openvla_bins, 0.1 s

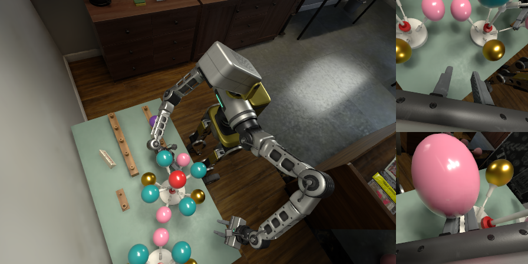R -103 213 1114, 64 70 32, 4 38 -92, 10. L 92 424 879, -64 15 75, 35 -81 46, 36. Base. Camera 1207, 16 -43 -89

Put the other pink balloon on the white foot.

127 131 128 128 128 128 0 128 128 128 128 128 128 83 128 128 128
